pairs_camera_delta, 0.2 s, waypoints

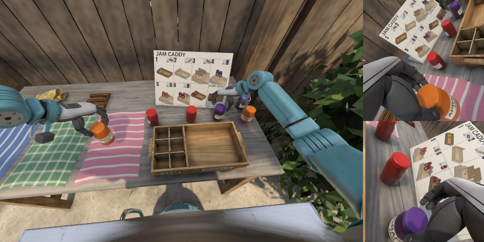R 204 -79 679, 0 61 80, -75 -53 40, 62, tips 15 8 124, 21 85 125, 4 86 125. L -303 23 475, 0 60 80, -50 69 -52, 43, tips 14 -16 125, 21 -74 126, 4 -73 126. Base. Camera 1395, 0 -60 -80

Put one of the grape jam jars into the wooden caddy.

R: position x=+0 y=+7 z=+9 rotation rx=+0.1 ry=+0.1 rz=+0.1 grip=-1 thumb thumb_x=+0 thumb_y=+0 thumb_z=+0 index index_x=+0 index_y=+0 index_z=+0 middle middle_x=+0 middle_y=-1 middle_z=+0 | L: position x=+1 y=+0 z=-1 rotation rx=-0.3 ry=+0.1 rz=-0.3 grip=-14 thumb thumb_x=+3 thumb_y=-36 thumb_z=-10 index index_x=-1 index_y=+23 index_z=-7 middle middle_x=+1 middle_y=+14 middle_z=-4 | base forward=+0 left=+0 turn_left=+0.0
